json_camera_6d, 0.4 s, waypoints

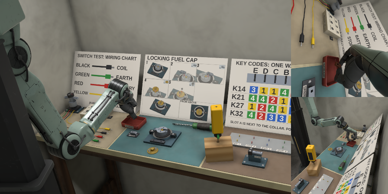R -56 91 1813, 50 71 50, -32 -39 86, 2, tips 22 40 129, 24 69 131, 8 53 80, -13 50 71. Camera 949, -16 -87 -46
{"arm": {"position": [-0.056, 0.091, 1.813], "rotation": [-0.807, 0.590, -0.035, -0.321, -0.388, 0.864], "gripper": 0.002, "thumb": [0.022, 0.040, 0.129], "index": [0.024, 0.069, 0.131], "middle": [0.008, 0.053, 0.080], "ring": [-0.013, 0.050, 0.071]}}

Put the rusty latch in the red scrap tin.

{"arm": {"position": [-0.054, 0.097, 1.815], "rotation": [-0.808, 0.588, -0.034, -0.321, -0.391, 0.863], "gripper": 0.000, "thumb": [0.022, 0.043, 0.128], "index": [0.025, 0.067, 0.129], "middle": [0.008, 0.053, 0.080], "ring": [-0.013, 0.050, 0.071]}}
